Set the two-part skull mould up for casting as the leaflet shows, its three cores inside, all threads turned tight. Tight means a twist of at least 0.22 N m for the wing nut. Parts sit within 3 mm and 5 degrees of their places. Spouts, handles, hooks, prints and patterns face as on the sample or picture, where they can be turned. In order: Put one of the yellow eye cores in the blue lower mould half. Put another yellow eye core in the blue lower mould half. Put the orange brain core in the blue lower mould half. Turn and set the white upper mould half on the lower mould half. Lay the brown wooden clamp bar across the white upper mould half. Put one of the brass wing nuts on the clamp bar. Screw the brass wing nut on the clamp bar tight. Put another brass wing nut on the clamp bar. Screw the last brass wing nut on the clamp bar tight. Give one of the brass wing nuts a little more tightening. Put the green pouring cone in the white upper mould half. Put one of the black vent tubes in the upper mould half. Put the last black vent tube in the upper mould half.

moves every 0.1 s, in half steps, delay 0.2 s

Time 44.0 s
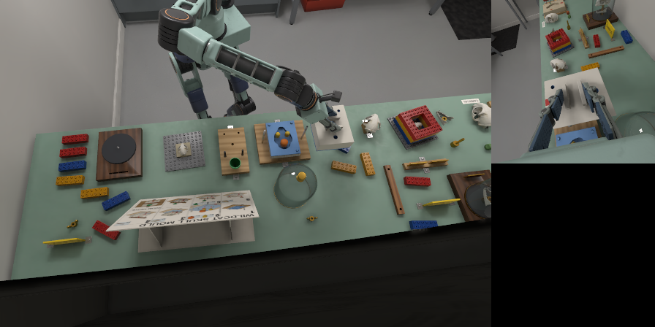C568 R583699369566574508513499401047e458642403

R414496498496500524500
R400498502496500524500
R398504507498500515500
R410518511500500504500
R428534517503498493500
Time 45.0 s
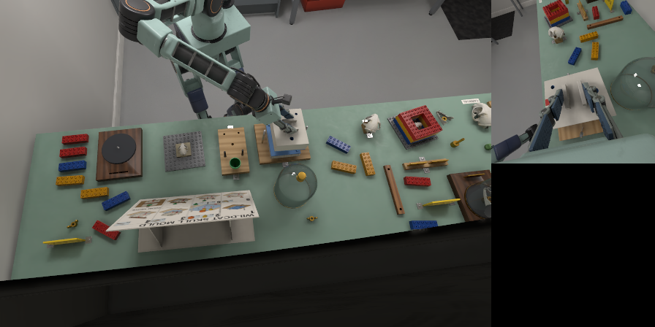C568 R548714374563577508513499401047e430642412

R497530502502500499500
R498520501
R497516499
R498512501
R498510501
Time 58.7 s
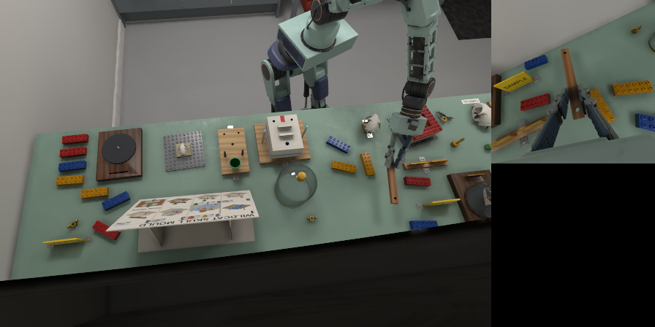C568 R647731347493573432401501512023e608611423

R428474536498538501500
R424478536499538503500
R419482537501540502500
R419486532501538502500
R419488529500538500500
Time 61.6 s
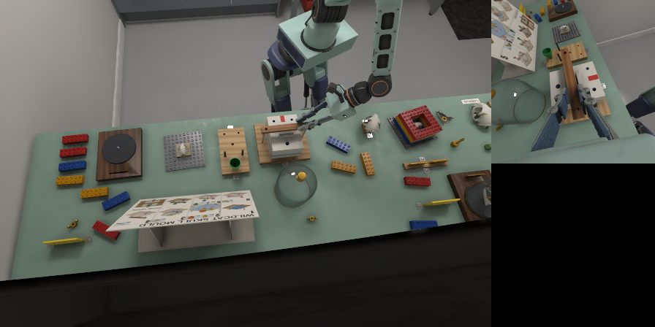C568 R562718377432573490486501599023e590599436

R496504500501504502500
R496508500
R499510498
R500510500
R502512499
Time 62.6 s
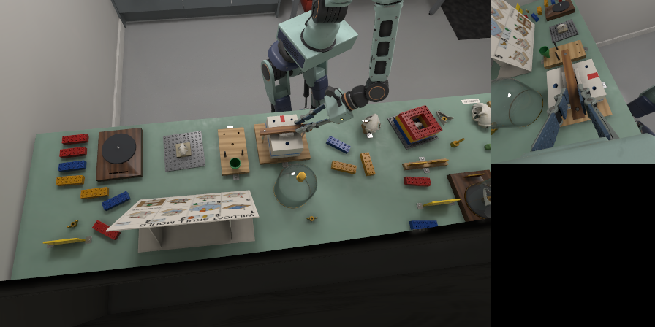C568 R561722377431572492488500599023e590601432

R500510500
R500510500
R500510500
R500510500
R500510500
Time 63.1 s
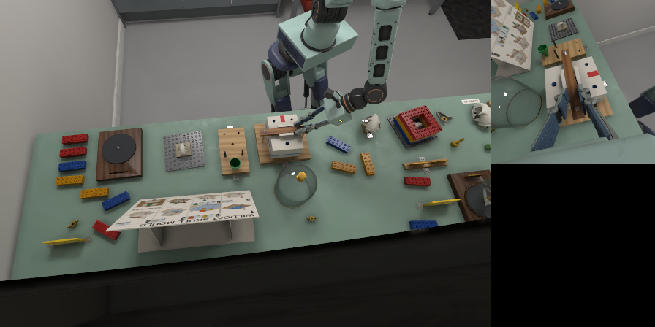C568 R561725377431572492488500599023e591602430

hold
R500500500
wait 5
R502500499500500500512
hold
R502500499501500497500
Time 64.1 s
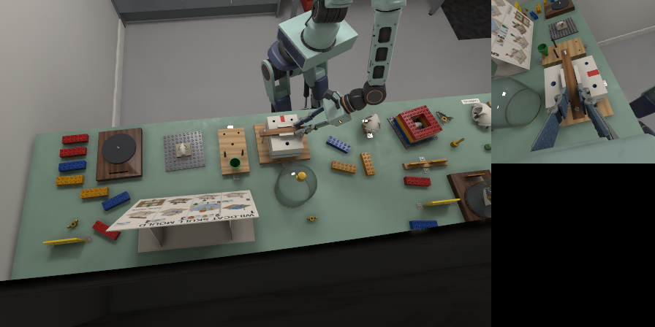C568 R561725377431572492488500599023e591603429

hold
R498500501500500500500
hold
R500500500
hold
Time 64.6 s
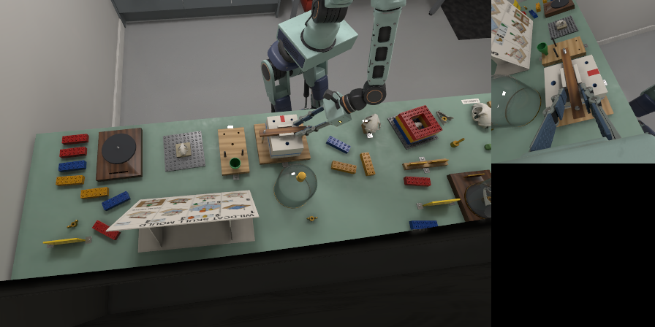C568 R561725377432573492488500599035e591603429

hold
R500488500
R502474499
R510458489
R521450473500498500500
R537452451500496500500
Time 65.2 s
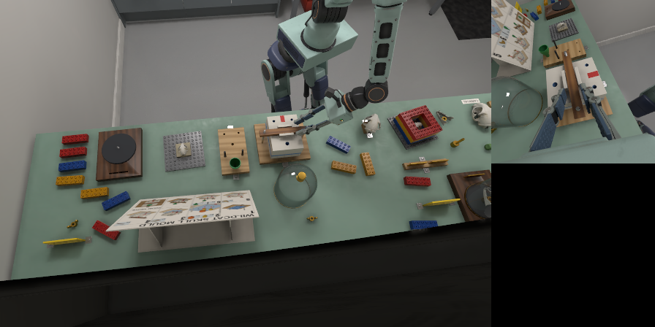C568 R561722377432572492488500599035e590602431

R550458433500496500500
R557472422500494500500
R556484416500494500500
R552496410500494500500
R549504408498492501500
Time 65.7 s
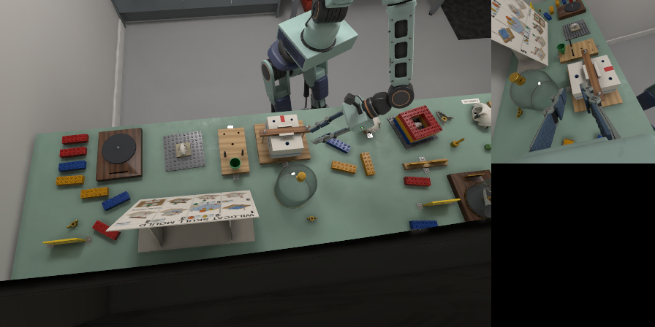C568 R573711361432573489484500599036e593602430

R543512407498492501500
R537520408498492501500
R528530405498492501500
R520536405498492501500
R509542405497492499500
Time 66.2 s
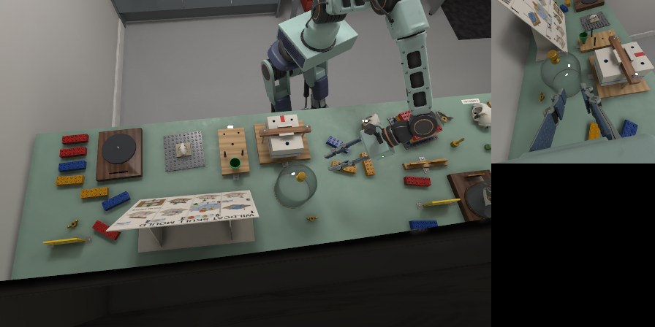C568 R585714336433573486478499598035e599616415

R497546408497492499500
R483552409497492499500
R475556414497492499500
R466560422497492499500
R459562431498492501500
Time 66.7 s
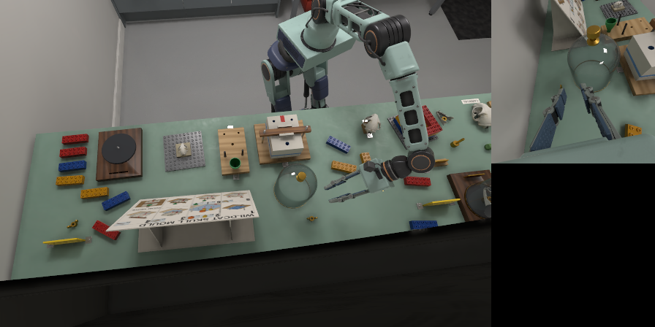C568 R585726311434573482473499596035e602638400

R459558446498492501500
R466548460
R477534474
R486522485
R491510494
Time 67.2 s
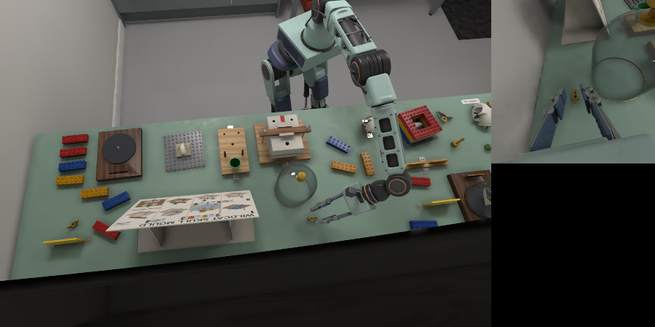C568 R576740296434572479469499595035e600659391

hold
R500500500
hold
hold
hold
hold
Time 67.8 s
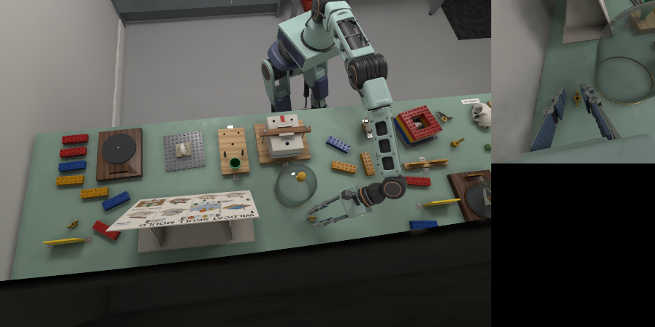C568 R575742295434572478468500595035e599663390

R499510503500498500500
R499520506498498501500
R498530504
R498532501
R500530500
R500520500
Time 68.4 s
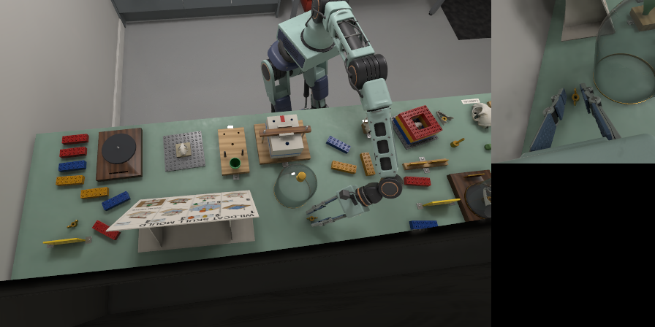C568 R574747296434572477467500595035e599663390

hold
R500504500
R500502500500500500490
R500502500500500500490
R500502500500500500490
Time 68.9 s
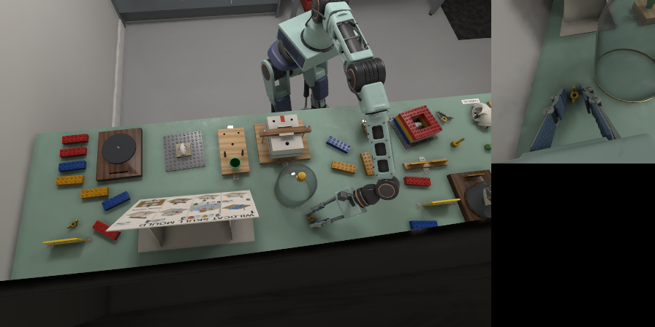C568 R574750296434572477467500595035e599666390

R500502500502500499486
hold
R498500501500500500500
hold
R500500500
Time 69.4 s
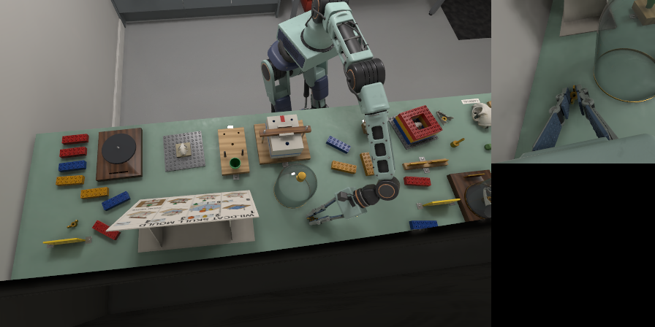C568 R574750296434572477467500595017e599666390

hold
hold
R500486500
R500468500500498500500
R500442500501490502500
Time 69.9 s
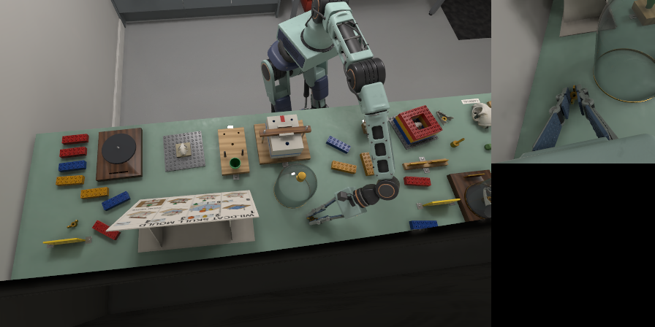C568 R574750296434572477467500595017e599666390

R501426502504480502500
R500424504504470502500
R501432506505466504500
R501438509505464504500
R502440511505464504500
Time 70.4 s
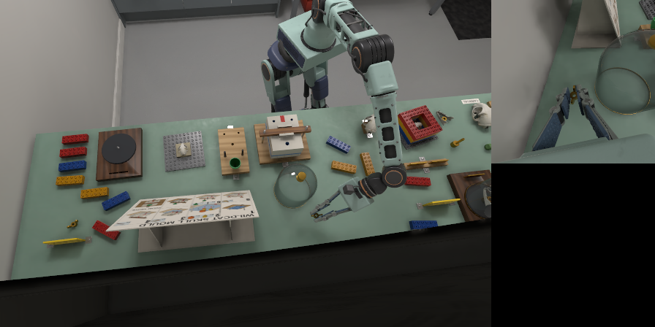C568 R574734297438571467451498587017e596648394

R501438513505464504500
R502436518503464505500
R501438521502464503500
R499438524502464503500
R495438529500464504500
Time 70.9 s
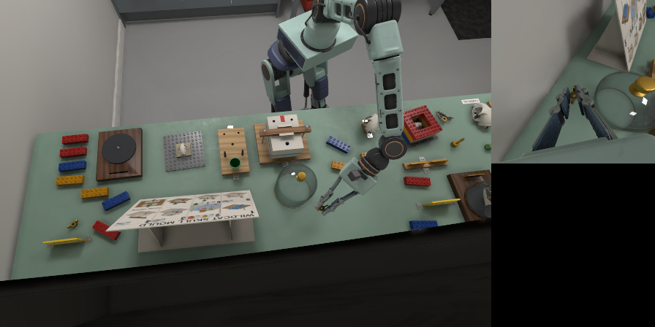C568 R575717300449570450425492565017e590625406

R486438535500464504500
R468440536500466504500
R446444538500466507500
R429458549500464507500
R422474561503464508500
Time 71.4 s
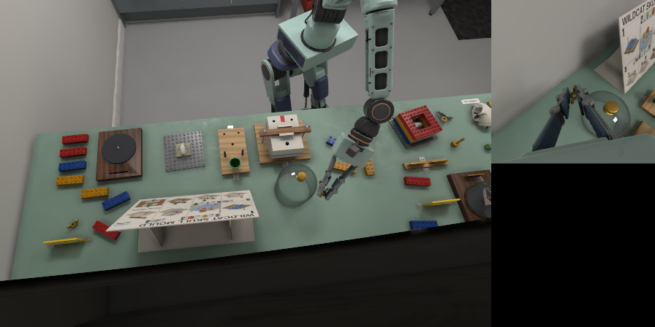C568 R570701309465568435408488537017e582606424

R421492570506466506500
R427508576508468505500
R433520582508470502500
R441526587507470500500
R446532588508472497500
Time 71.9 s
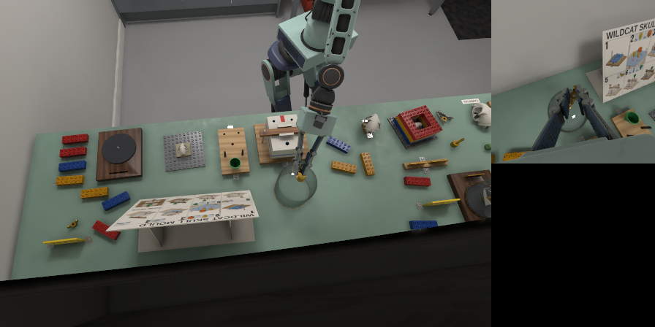C568 R550697328484569429402482505017e574596444

R449538591507472496500
R454540588506474494500
R454542588504474491500
R456544589504480483500
R458544588503486479500
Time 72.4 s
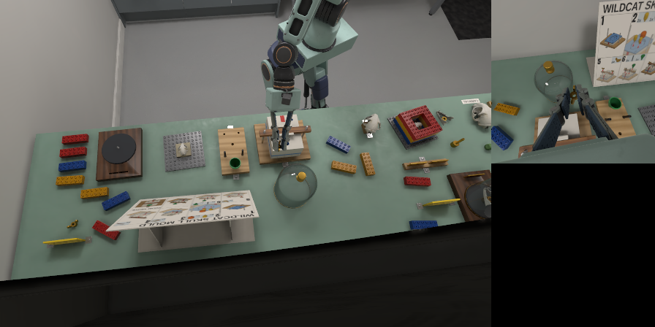C568 R537706352504573431403485479017e568593452

R465540576501492483500
R472532560503496489500
R482522539
R490514525502500499500
R495506510
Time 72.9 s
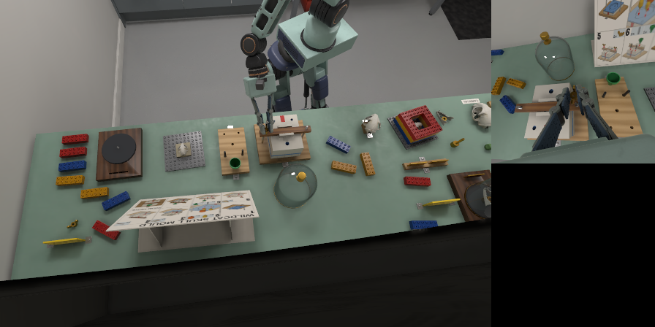C568 R527716372521572433405499469017e557597451

hold
R500500500
R500500500
hold
hold
hold
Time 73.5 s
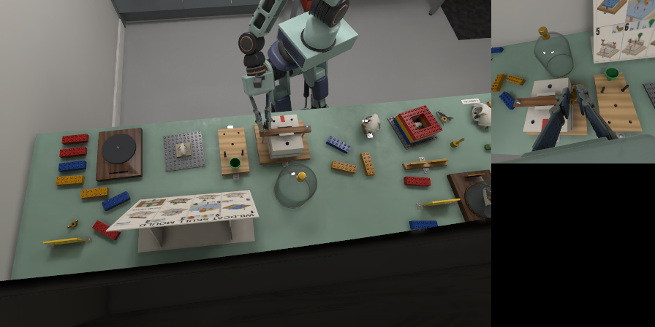C568 R526717374521572434405499469017e555597451

R502502499
R503506501
R506510501
R504510502500502500500
R503510501
R500510500
R500512500
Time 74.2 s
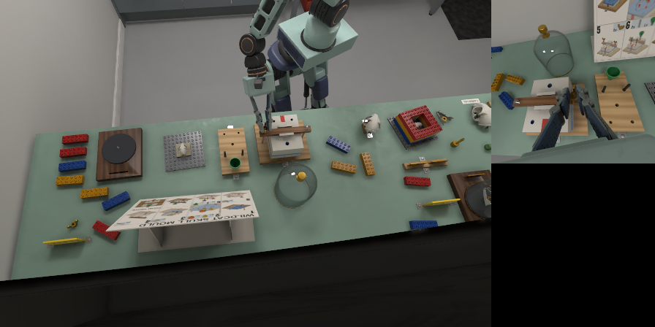C568 R527719374520572434405499470017e555598451

R500512500
R500510500
R500506500
hold
hold
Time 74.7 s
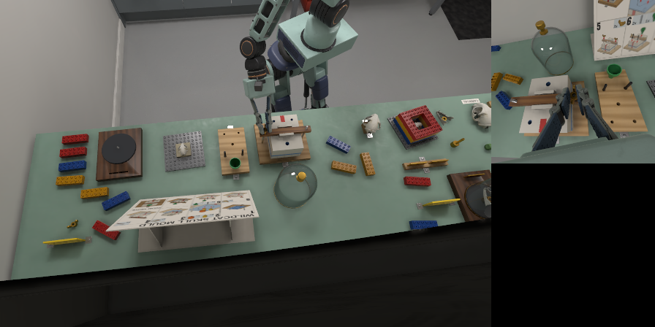C568 R527722374520572433405499470017e553599449

hold
R500500500500500500511
hold
hold
hold
hold
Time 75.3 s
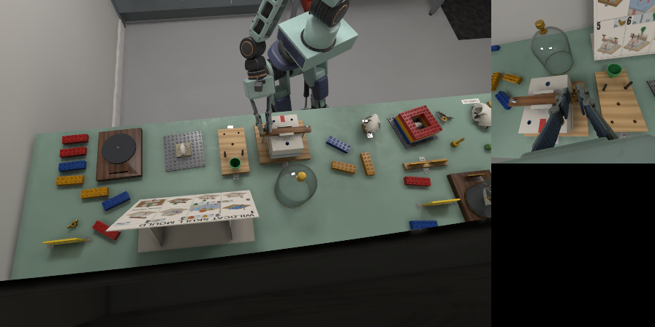C568 R527722374520572433405499470023e553599449

hold
R503492501514498503500
R503484501528498506500
R501480497532500510500
R501482497532500510500
R500482500532500510500
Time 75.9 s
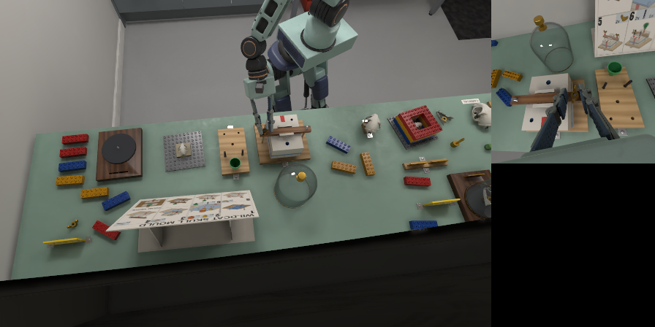C568 R528720374519578441405500469028e557597449

R504482502534500512500
R507488507534500512500
R510496512532500510472
R514504515532500510500
R514506515532500510500
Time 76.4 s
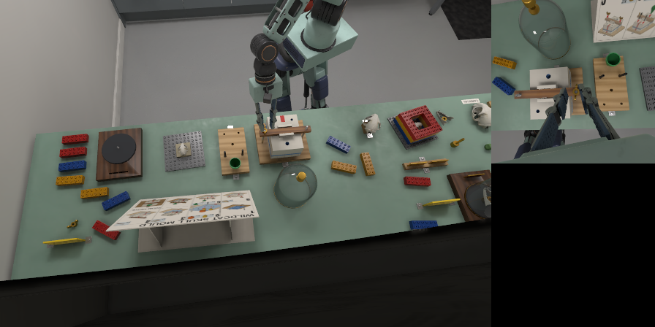C568 R528715374510594468405500469028e568595447

R514506515535500511500
R511506514531500509500
R507504507519502507500
R502502503
R501500502500500500500
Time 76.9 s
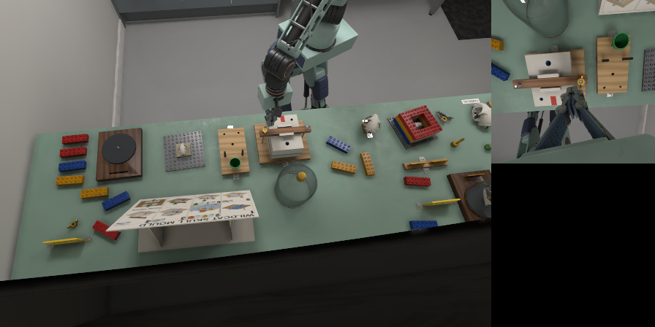C568 R532716378502600497405501469000e574598439

R500500500
hold
hold
R510512478
R516522454
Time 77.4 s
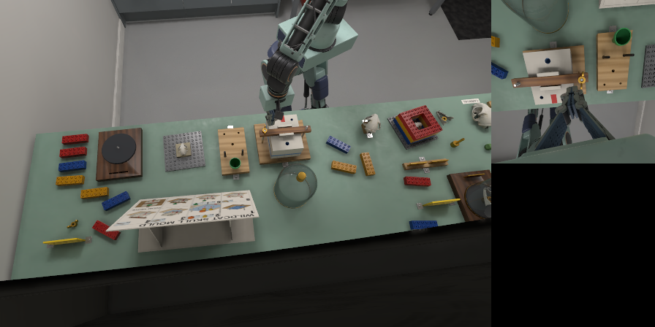C568 R532717379500600500405500470000e575598438

R505526445
R484520449
R456512464
R439504486
R439500515
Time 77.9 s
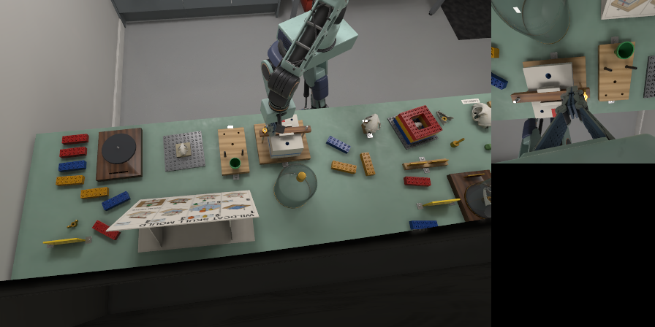C568 R533721368500600500405500470000e574604429

R454500543
R483500560e492476536
R513498565e505470546
R545498545
R562500520
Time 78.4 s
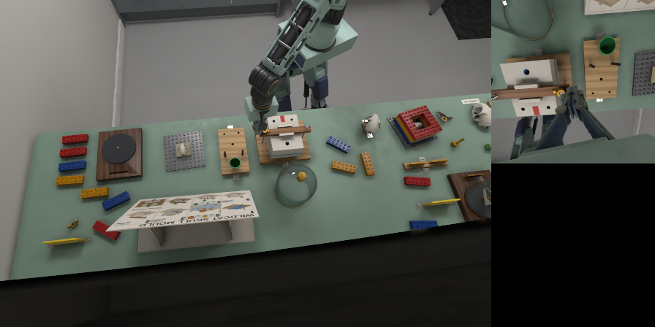C568 R521722374500600499405500470000e568604429

R562500482
R547500454
R514502439
R486500436
R455500458
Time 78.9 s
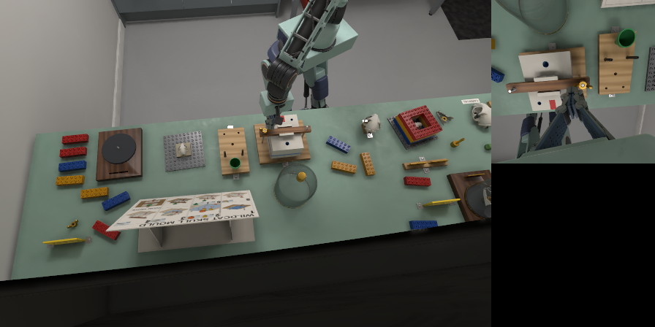C568 R533722375500600500405500470000e574601434

R438502484
R436500519
R455500545
R487500562
R516500563
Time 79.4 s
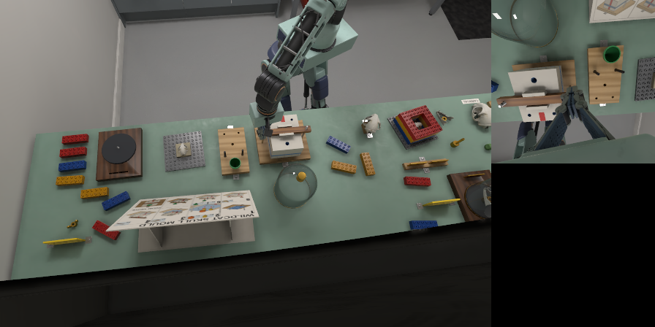C568 R523722368501600500405501469000e569606426

R548498543
R563500515
R561500481
R541500453e509510480
R511502439502500499500
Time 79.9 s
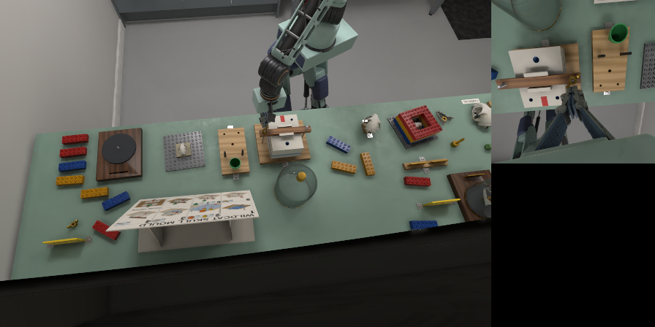C568 R529722379500600499405500470000e573600435

R480500437
R451500460
R437502485
R440500521
R458500550
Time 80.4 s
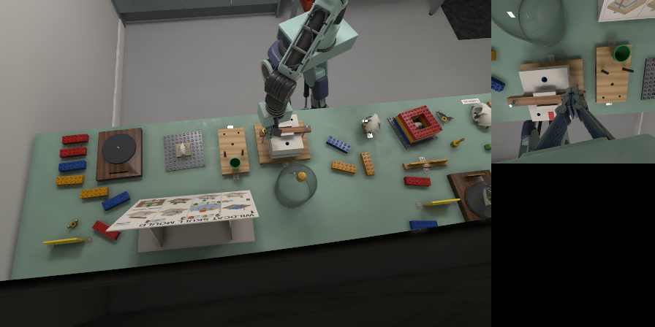C568 R529722367500600501405500470000e572605427

R490500563
R521500560
R549498537
R564500512
R559500477
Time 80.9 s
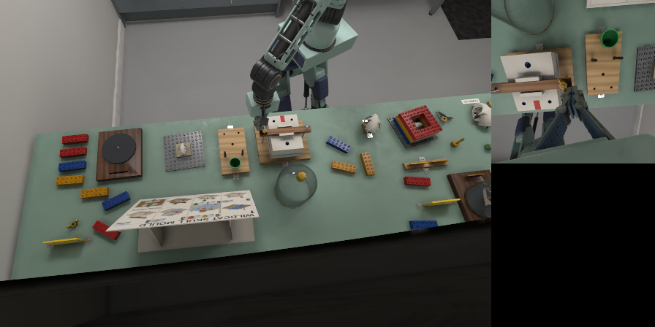C568 R523722377500600499405500470000e570602432

R539500450
R507502436
R478500438
R449500464e469524470
R435500491e463516486
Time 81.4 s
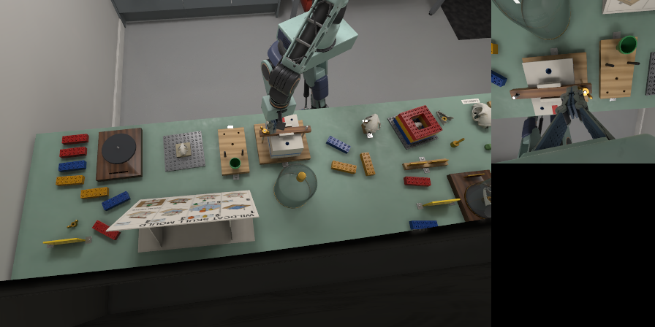C568 R534722371500600500405500469000e575602430

R440500526
R462500552
R493498564
R524500561
R553500535
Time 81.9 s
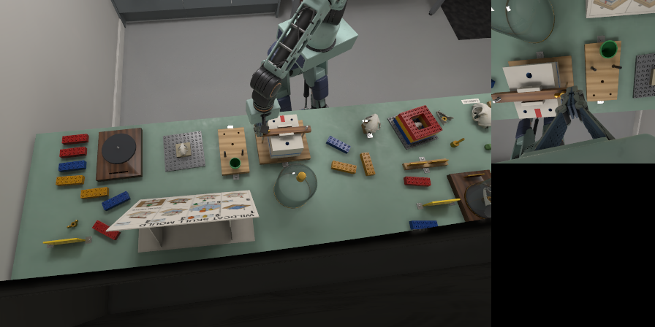C568 R521722371501600500405500470000e568605428

R565500506
R557500471
R536500449
R516500447
R498500456
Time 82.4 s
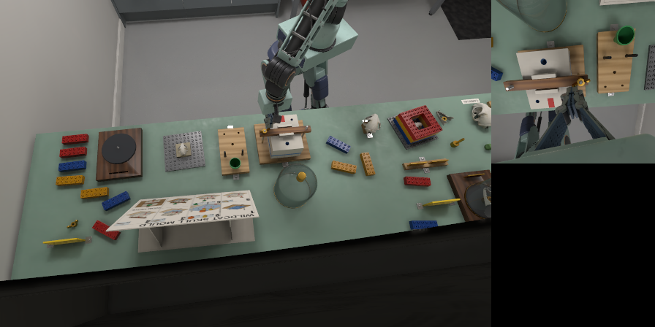C568 R532722377500600500405500470000e574600434

R492500476
hold
hold
hold
R498490501500502500500
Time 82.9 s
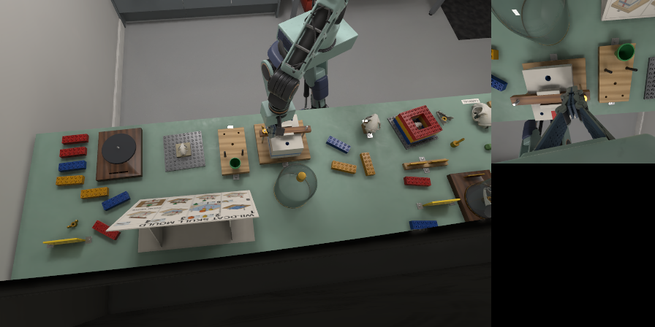C568 R533722368500600500405500470000e574604429

R497476499500502500534
R496460493497502499500
R492454484494504499500
R482458467489510497500
R472466451482516495500
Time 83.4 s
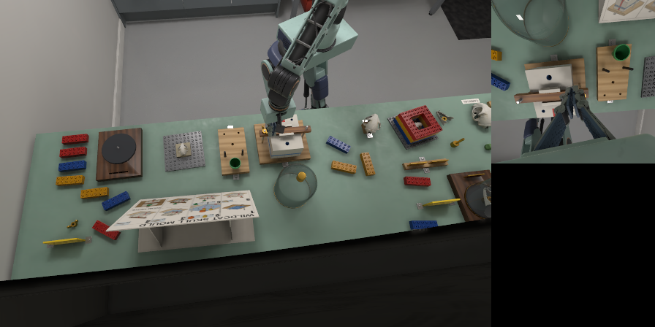C568 R533717368500600499404500471007e574602431

R465480440477518493500
R461492435473520495500
R462500432472522496500
R463508433473522498500e472512489
R463512433473520498500
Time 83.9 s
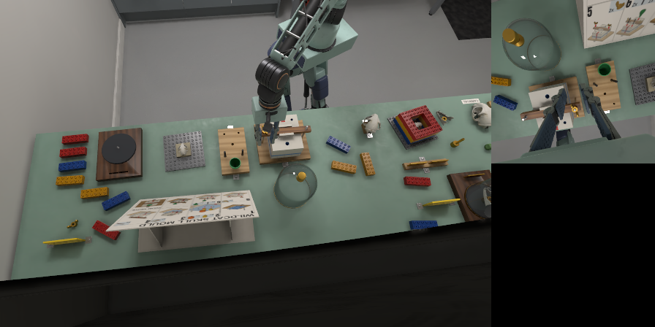C568 R525709354503598482401500485034e570603431

R463516438474520500500
R469516446477518500500
R478514457481514500500
R484508470487510501500
R489506483492506503500
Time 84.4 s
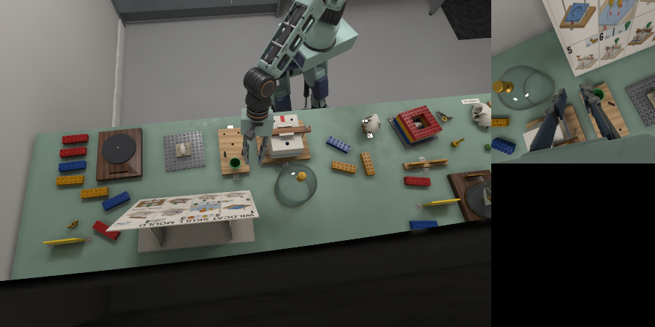C568 R516712338499592460400500503034e564607427

R496504493
R499502498
hold
hold
hold
B499498500
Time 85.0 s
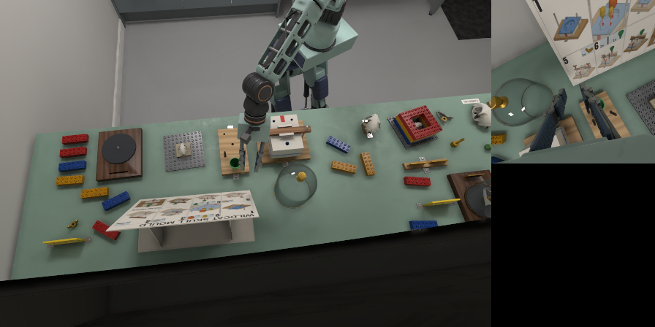C568 R513714333496589454400500508034e562608425

B498495500
B496492500
B495489500
B494486500
B493484500
B491482500
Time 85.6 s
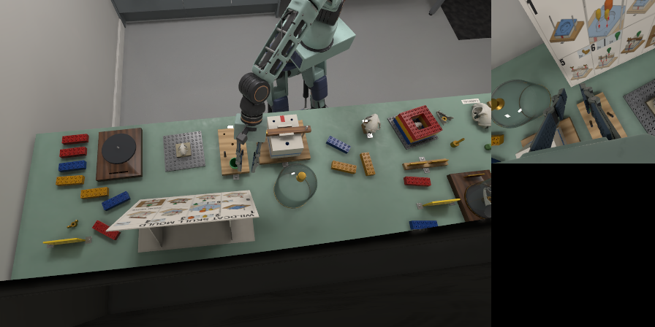C568 R510714333496589454400500508034e559608425

B490480500
B489477500
B489475500
B488473500
B487471500
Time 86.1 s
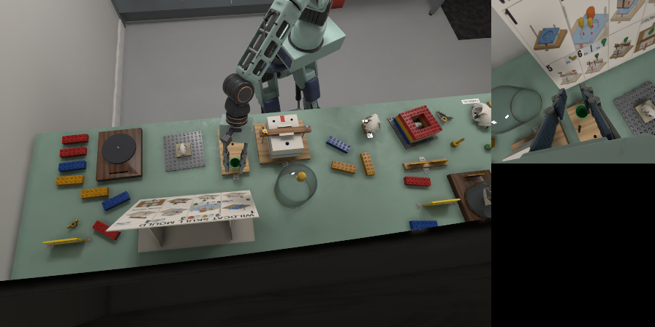C568 R498714332496589454400500508034e548608424

B485469500
B485468500
B484467500
B484464500
B483463500
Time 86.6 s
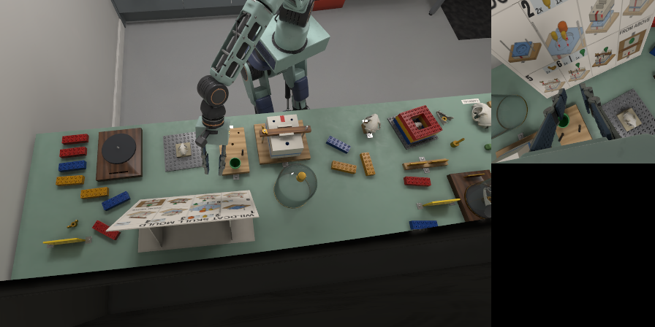C568 R481714329496589454400500508034e530608422

B482462500
B482461500
B482461500
B482461499
B481460499
